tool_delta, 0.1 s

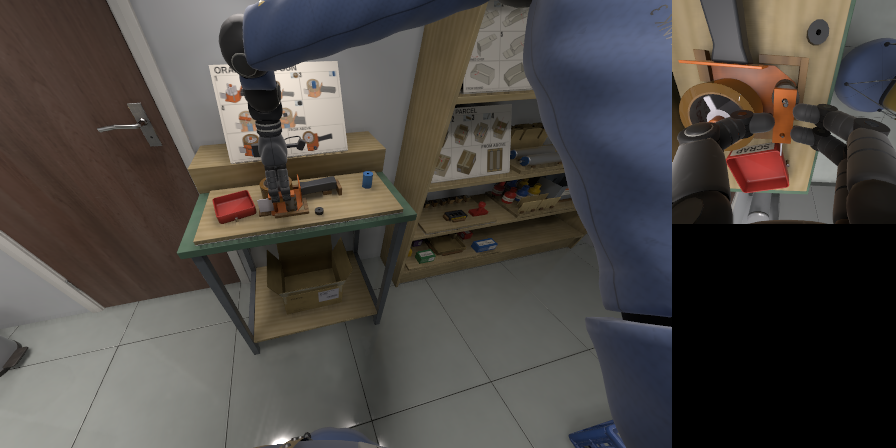R -163 369 558, -1 100 -1, 24 0 -97, 20, tips 0 -23 159, 15 20 160, -15 19 160. Base. Camera 451, 0 66 75, 100 0 0

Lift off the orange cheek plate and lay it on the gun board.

R500500500500500500497t500501500i500501500m500500499 B500500500
